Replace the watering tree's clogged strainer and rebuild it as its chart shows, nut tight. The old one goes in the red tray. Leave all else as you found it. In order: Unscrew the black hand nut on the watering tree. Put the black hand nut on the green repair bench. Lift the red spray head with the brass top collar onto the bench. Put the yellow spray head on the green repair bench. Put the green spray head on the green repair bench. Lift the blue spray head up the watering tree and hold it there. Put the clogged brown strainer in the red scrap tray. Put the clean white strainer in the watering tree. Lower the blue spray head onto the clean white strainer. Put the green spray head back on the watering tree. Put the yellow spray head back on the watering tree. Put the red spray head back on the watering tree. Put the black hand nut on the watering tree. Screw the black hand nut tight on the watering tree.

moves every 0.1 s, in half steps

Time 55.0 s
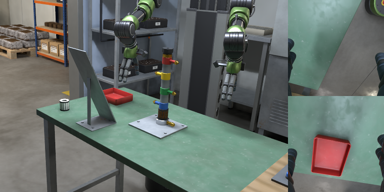C519 R490603629500600500457500410126t500425646i512574647m488574647e511516689 L597603580500600500543500590126t500575645i512426647m488426647e614517642

R501498502t500501500i500499500m500499500 L501498502t500499500i500501500m500501500
R503500505496504500500t500509500i500491500m500491500 L496494498497496499500t500491500i500509500m500509500
R507502512488508500500t500512500i500488500m500488500 L489490490490490499500t500488500i500512500m500512500
R514504527477518500500t500511500i500489500m500489500 L478480479481478495500t500489500i500511500m500511500
R521502541467528499500t500510499i500490499m500490499 L465470470471468494500t500489500i500511500m500511500
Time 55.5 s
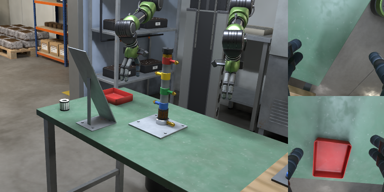C519 R491604631500600491451492413107t500437646i512561647m488561647e512520695 L594602577502600493536506593108t500563646i512438647m488438647e613518643

R528488553460536496500t500511500i500489500m500489500 L456460463466458495500t500489500i500511500m500511500
R533470557456540494500t500511500i500489500m500489500 L453454465465454496500t500489500i500511500m500511500
R537448557456542489500t500512500i500488500m500488500 L451450469467450497500t500489500i500511500m500511500
R539430551457542487500t500511500i500489500m500489500 L451448478468448498500t500489500i500511500m500511500
R538412547459542483500t500511500i500489500m500489500 L451446485472446501500t500489500i500511500m500511500
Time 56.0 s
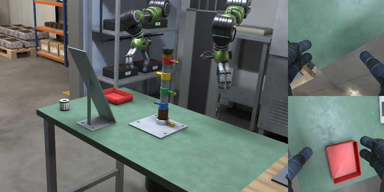C519 R499595642498592461426472439074t500454646i512545647m488545647e524531727 L584591570512595470501530595076t500547646i512454647m488454647e611520647

R538400543461542482500t500501500i500499500m500499500 L451444493474446504500t500494500i500505500m500505500
R536390536463544478500t500508499i500494499m500494499 L448440499479444508500t500493499i500505499m500506499
R535384530464542475500t500504500i500496500m500496500 L449440508480444510500t500497500i500503500m500503500
R532378525465542470500i500495500m500495500 L447440516484444512500t500493499i500506499m500506499
R530376519466540467500t500507500i500494500m500494500 L446440526486444516500t500483497i500513498m500513498
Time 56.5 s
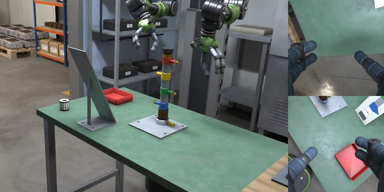C519 R506572648497580440408474471061t500461646i512539647m488539647e537530750 L574579570521591463464542583061t500539645i512461646m488461646e609521652

R527378514468538463500t500515497i500488498m500488498 L443438533490442518500t500496500i500503500m500503500
R521382508470536462500t500505499i500496499m500496499 L443438542494442520500t500503501i500499501m500499501
R517400504475530466500t500496500i500502500m500502500 L443438549499444522500
R511424503481522472500i500506501m500506501 L441440557503446524500
R507454500487512482500t500494501 L440438563507446524500t500502500
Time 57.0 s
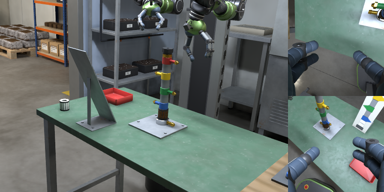C519 R511547650499566425400498500055t500463645i512536646m488536646e545528759 L559564580521593471424535554057t500538646i512464647m488464647e607523657

R503476501 L438438571511446526500
L438436578516448526500
L437434585519452528500
R501500502 L439434589522456529500
L444436588524458528500
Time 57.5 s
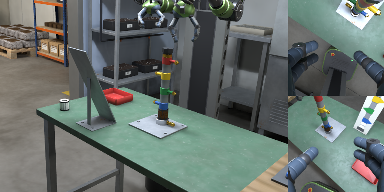C519 R511545649499564423400500501057t500462645i512537646m488537646e546527759 L546552596511599487405514527057t500538646i512463647m488464647e607525662

L454448575522466524500
L466460556518476517500
L480476533511486510500
L492488517
hold
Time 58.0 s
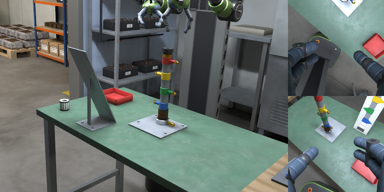C519 R511545649499564423400500501057t500462645i512537646m488537646e546527759 L538544608500600500401500510057t500538646i512463647m488464647e607526665

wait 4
R502498503 L504498502
hold
hold
hold
B501501499
B504507494
R503498501 B510517485
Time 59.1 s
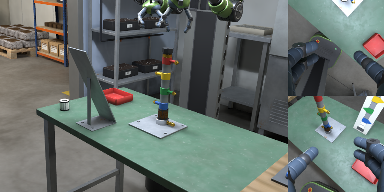C519 R511545650499564423400500502057t500462645i512537646m488537646e547527759 L538543608500600500401500511057t500538646i512463647m488464647e607526664

B518528476
B525538467
B530546461
B533551456
B535552454
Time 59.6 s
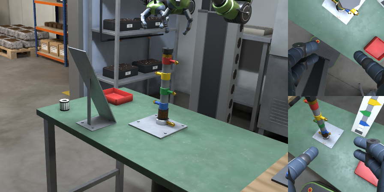C519 R514545638489564424401500514057t500462645i512537646m488537646e562527742 L536544593500600500403500523057t500538646i512463647m488464647e611526640

B535551454
B533548457
B528543461
B523536468
B517527477
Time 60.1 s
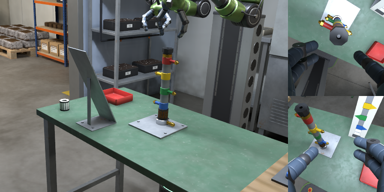C519 R515545623477564427404500529057t500462645i512537646m488537646e579527720 L529544576500600500407500538057t500538646i512463647m488464647e611526612

B510516487
hold
hold
hold
hold
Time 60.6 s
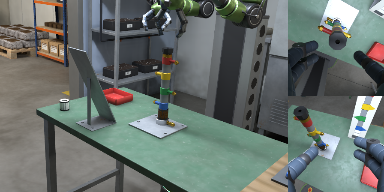C519 R514545623476564427405500532057t500462645i512537646m488537646e581527716 L528543575500600500408500540057t500538646i512463647m488464647e611526608

R502500496
hold
hold
hold
hold
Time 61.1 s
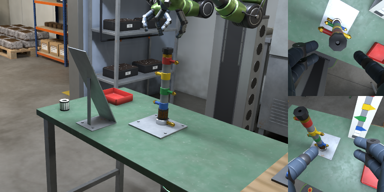C519 R515545621476564427405500531057t500462645i512537646m488537646e581527716 L528544573500600500408500540057t500538646i512463647m488464647e610526607

hold
hold
hold
L502504499500508500500
L502508499500516500500
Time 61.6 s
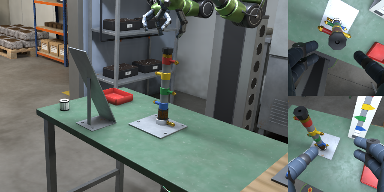C519 R515545622476564427405500531057t500462645i512537646m488537646e581527716 L528544574500600500409500541057t500538646i512463647m488464647e610526607

L501514502500528500500
L500518504500534500500
L499522503501540502500
L499522503501540502500
L498522501501542502500
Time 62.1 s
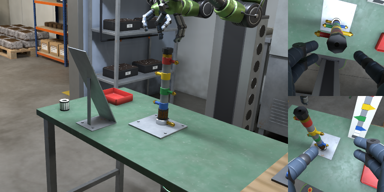C519 R515545622476564427405500531057t500462645i512537646m488537646e581527716 L528548574500600500422500563057t500538646i512463647m488464647e609525606

L499522503500540500500
L501524502500542500500
L501524502500540500500
L501526502500540500500
L501530502500538500500t500496500i500504500m500503500
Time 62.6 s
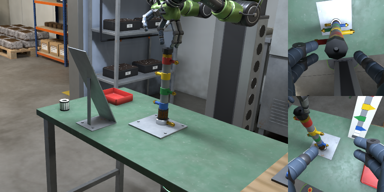C519 R515545622476564427405500531057t500462645i512537646m488537646e581527716 L527554574500600500445500584057t500538646i512463647m488464647e607524604

L501532502500532500500t500495499i500504499m500504499
L501530502500522500500t500497500i500503500m500503500
L501518502t500495499i500504499m500505499
Lt500500501i500501500m500501500
hold
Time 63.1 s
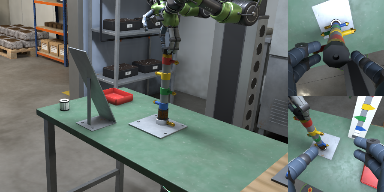C519 R515545622476564427405500531057t500462645i512537646m488537646e581527716 L527559574500600500459500591048t500534646i512468646m488468646e605523603

Lt500497500i500503500m500503500
Lt500488500i500511501m500511501
Li500512500
Lt500496499i500502500m500502500
Lt500490496i500506497m500507497
L503500501t500481492i500513495m500514494
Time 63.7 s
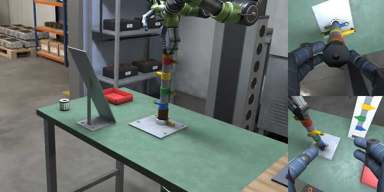C519 R515545622476564427405500531057t500462645i512537646m488537646e581527716 L527559574500600500459500591035t500526645i512475647m488474647e605523603

L503500501500498500500t500476491i500517495m500518494
L503498501500484500500t500477491i500516495m500518494
L503496501500464500500t500476491i500517495m500519494
L503498501500438500500
L503498501500418500500
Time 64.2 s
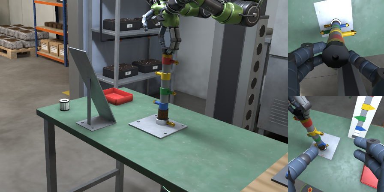C519 R514545622476564427405500531057t500462645i512537646m488537646e581527716 L527559575501600500443500582031t500524644i512476646m488476646e608524605

L503498501498406501500
L503498501498400501500
L503498501499400503500
L503498501501400502500
L503498501499400503500
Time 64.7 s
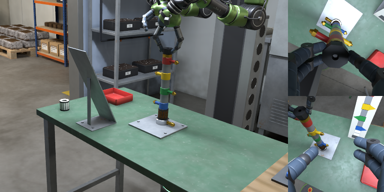C519 R515545622476564427405500531057t500462645i512537646m488537646e581527716 L527559574500600500403500523031t500524644i512476646m488476646e616528612

L503498501498406501500t500482494i500513496m500514496
L504498502498434501500t500494498i500505499m500505499
L506498501t500501500i500499500m500499500
L509500499499504503500t500502500i500498500m500498500
L511500498500526504500t500503500i500497500m500497500
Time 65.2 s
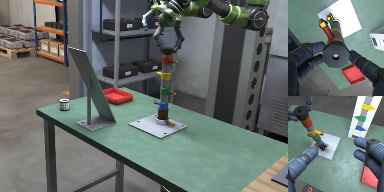C519 R515545622476564427405500531057t500462645i512537646m488537646e581527716 L528559574499600500402499480035t500527645i512475646m488474646e619529615

L514502496501538506500t500503500i500495500m500496500
L514502496501540506500t500512500i500487500m500488500
L516502495500540507500t500522500i500480501m500480501
L517502497500540507500t500533498i500474500m500474500
L517502494501542509500t500529499i500474500m500474500
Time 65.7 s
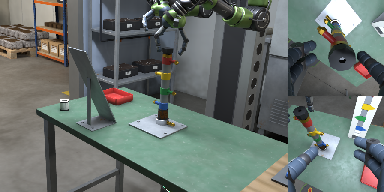C519 R515545622476564427405500531057t500462645i512537646m488537646e581527716 L530560573495600501401495510076t500549645i512456647m488456647e622529614

L517502494502542508500t500516500i500481500m500481500
L519504493501540506500
L519502493501538506500t500499501
L521502492500526504500
L523500488m500500499
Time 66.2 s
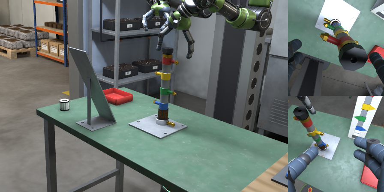C519 R515545622476564427405500531057t500462645i512537646m488537646e581527716 L534561571490599504408490538110t500565645i512438647m488437647e623529613

L520498476
L517498463
L519498455
L529498459t500495501
L543498471t500493502
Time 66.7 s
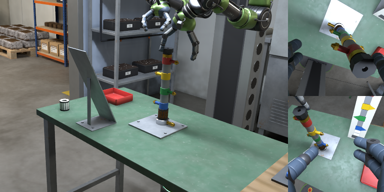C519 R514545622476564427405500531057t500462645i512537646m488537646e581527716 L537561564490599504409489539114t500569644i512438647m488437646e622529610

L554498488t500492502
L556498510t500492502
L550498532t500492502
L534500552
L513500560
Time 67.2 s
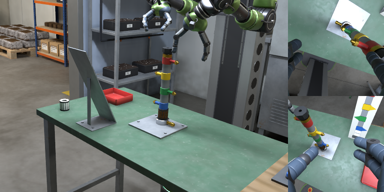C519 R515545622476564427405500531057t500462645i512537646m488537646e581527716 L548560565490599504408489538105t500560646i512438647m488437646e629531615

L489498551t500503499
L471500541t500506499
L456500524t500510498
L449500508t500512498
L449500486t500511497
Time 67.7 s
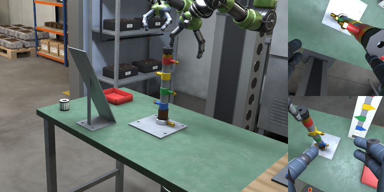C519 R515545622476564427405500531057t500462645i512537646m488537646e581527716 L543560575490599505409489541105t500560647i512438647m488437646e629531616

L455498469t500510497
L469498453
L489498451t500501500
L510498452t500498501
L525496461t500495502
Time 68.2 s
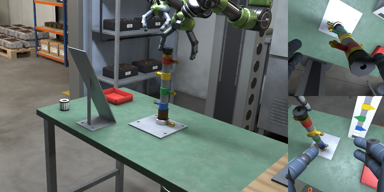C519 R514545622476564427405500531057t500462645i512537646m488537646e581527716 L537560566490599505409489540117t500571643i512438647m488437646e622529611

L526498477t500493502
L515498491t500492502
Lt500491502
L504500502t500491502
Lt500492502
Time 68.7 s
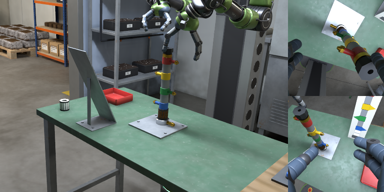C519 R514545622476564427405500531057t500462645i512537646m488537646e581527716 L539560562490599504408489539111t500566645i512438647m488437646e623529610

Lt500493502
L514500503
L532500502
L544500511
L548500525t500497501
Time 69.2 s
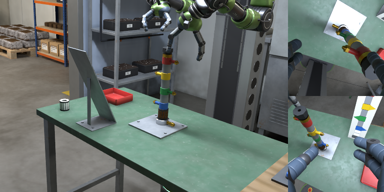C519 R514545622476564427405500531057t500462645i512537646m488537646e581527716 L543560562490599504408489538106t500560646i512438647m488437646e625530611

L538500540
L522498552t500503500
L502498553t500505499
L480498548t500505499
L463500535t500508498
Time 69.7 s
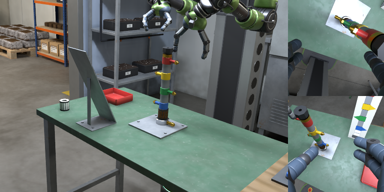C519 R515545622476564427405500531057t500462645i512537646m488537646e581527716 L547560571490599504409489539101t500556647i512438647m488437646e630531617

L450500519t500510497
L448498499t500511497
L450498479t500512497
L461496459t500509498
L479498450
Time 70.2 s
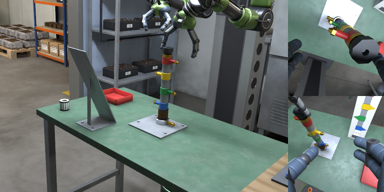C519 R514545622476564427405500531057t500462645i512537646m488537646e581527716 L538560572491599504409490540115t500570644i512438647m488437646e624530613

L500498451t500499500
L521498457t500496501
L535498469t500494502
L546498483t500492502
L550498502t500491502
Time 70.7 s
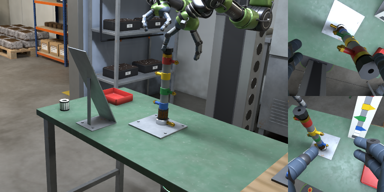C519 R514545622476564427405500531057t500462645i512537646m488537646e581527716 L540560562490599504408489539116t500571644i512438647m488437646e623529610

L553498521t500490503
L542500542t500491502
L528502560
L503500562
L480498552t500502500
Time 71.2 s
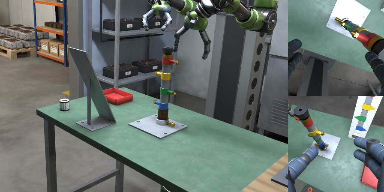C519 R515545622476564427405500531057t500462645i512537646m488537646e581527716 L548560569490599504408489538103t500558647i512438647m488437646e630531617

L464500534t500504500
L451500516t500508499
L450500495t500509498
L451498478t500510498
L463498459t500508498
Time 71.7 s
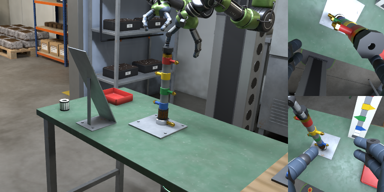C519 R515545622476564427405500531057t500462645i512537646m488537646e581527716 L540560574490599504409489541111t500565645i512438647m488437646e626530615

L479498450
L499500449
L518498454t500497501
L535496465t500495501
L549498480t500493502
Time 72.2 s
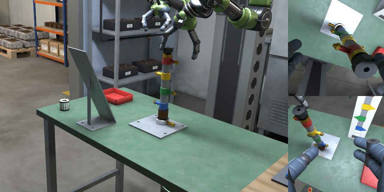C519 R514545622476564427405500531057t500462645i512537646m488537646e581527716 L538559563490599504409489539116t500571644i512438647m488437646e622529610

L554498500t500492502
L555498520t500491502
L545500543t500492502
L530502561t500495501
L503500562
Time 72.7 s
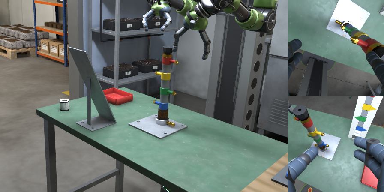C519 R515545621476564427405500531057t500462645i512537646m488537646e581527716 L548559566490599504408489538104t500559646i512438647m488437646e629531616

L479498550t500502500
L462498533t500504499
L451500516t500507499
L450500495t500509498
L453498477t500510498
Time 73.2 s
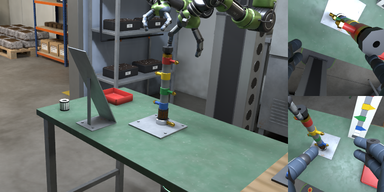C519 R515545622476564427405500531057t500462645i512537646m488537646e581527716 L542559575491599505409489541106t500560646i512438647m488437646e628531616

L463498459t500508498
L480498451
L500498451t500500501
L520498452t500497501
L536498466t500496501
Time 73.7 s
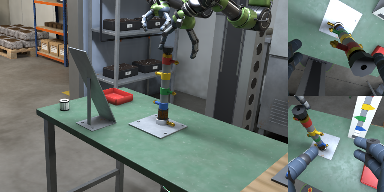C519 R514545622476564427405500531057t500462645i512537646m488537646e581527716 L537559565490599505409489540116t500571644i512438647m488437646e622529610

L547498481t500494501
L552498501t500492502
L553498521t500491502
L543500544t500492502
L530502561t500494501
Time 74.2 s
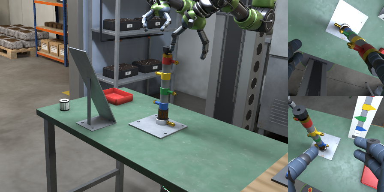C519 R515545621476564427405500531057t500462645i512537646m488537646e581527716 L547559563490599504408489536105t500560646i512438647m488437646e628530614

L505500562
L481498549t500502500
L462500533t500503500
L453502515t500504500
L453500496t500505499
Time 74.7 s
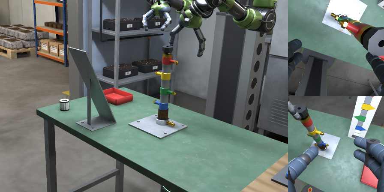C519 R515545622476564427405500531057t500462645i512537646m488537646e581527716 L544559574490599504409489540105t500559646i512438647m488437646e629531617

L457500475t500505499
L462500472
L465500481
L472498493
Lt500499500
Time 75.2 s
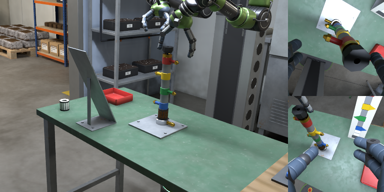C519 R514545622476564427405500531057t500462645i512537646m488537646e581527716 L534559570490599505409489540111t500565645i512438647m488437646e622529612

Lt500499500
Lt500499500
hold
L500500500
L495498503499508498500
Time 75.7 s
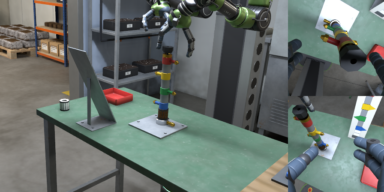C519 R515545622476564427405500531057t500462645i512537646m488537646e581527716 L533559571490599504409489539110t500564645i512438647m488437646e621529611

L486496511496522498500
L478492518495534496500t500491500i500507499m500509500
L473492521495542496500t500488500i500511499m500513500
L477492519497542495500t500488500i500511499m500513500
L482494513497542495500t500488500i500512500m500513500
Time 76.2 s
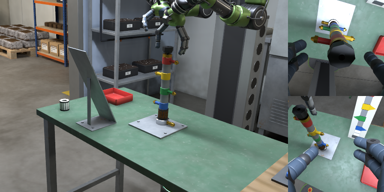C519 R515545622476564427405500531057t500462645i512537646m488537646e581527716 L529558574494600503420493560089t500554645i512447646m488448646e615527608

L489494509497542495500t500488500i500513500m500513500
L496496505495542496500t500488500i500513500m500513500
L499498503495542496500t500488500i500513500m500512500
L503500501497542495500t500499500i500501500m500501500
L501498502497534495500t500495499i500504500m500504500
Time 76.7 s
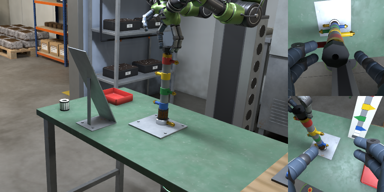C519 R515545622476564427405500531057t500462645i512537646m488537646e581527716 L527558574498600501444498583058t500539646i512463646m488464646e608524605

L501498502498520497500t500497500i500503500m500503500
Lt500495500i500505500m500505500
Lt500496500i500505500
Lt500496500i500503500m500503500
Li500503500m500503500
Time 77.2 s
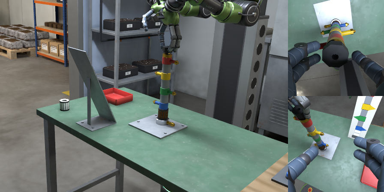C519 R515545622476564427405500531057t500462645i512537646m488537646e581527716 L527557575500600500451500587050t500534645i512467646m488468646e606524604

Lt500490500i500510500m500511500
Lt500488500i500512500m500512500
Lt500495500i500504500m500503500
Lt500496499i500502499m500503499
Lt500491497i500505498m500507498
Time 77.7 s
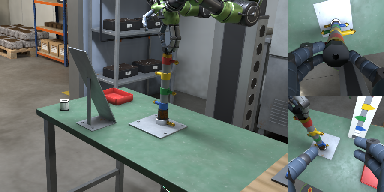C519 R515545622476564427405500531057t500462645i512537646m488537646e581527716 L527557575500600500451500587036t500527646i512474647m488474647e606524604

Lt500488496i500508498m500510497
R503500498t500501500i500499500m500499500
R507506489500496500500 Lt500489497i500509498m500512497
R512512478503494501500 L503498501500476500500t500489497
R517518466504490500500 L503500501500434500500
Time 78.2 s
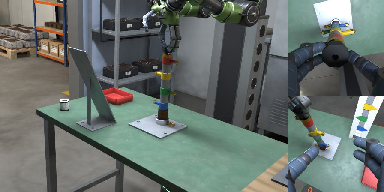C519 R515546620477565427405500530056t500463645i512536646m488536646e580528716 L527557575500600500448500586033t500525645i512475646m488475646e607524604

R521524454504488500500 L503498501500412500500
R525530445504484500500 L504498502498418501500
R530534437506482499500 L503488501499446503500
R531538432506482499500 L503474501
R530538430506482499500 L509460495500488500500
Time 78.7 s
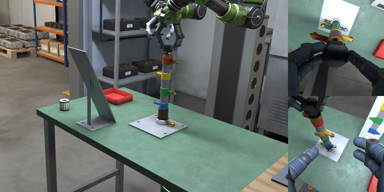C519 R520552609485568428402499520056t500463645i512536646m488536646e570530713 L527557575500600500414500551032t500525645i512476646m488475646e613527609

R529538428506482499500 L520456483500492500500
R527536429506482499500 L542470465500488500500
R525536430506484499500 L565496441500484500500
R522534433504486500500 L581530429500480500500
R519532435502490499500 L583560425500478500500
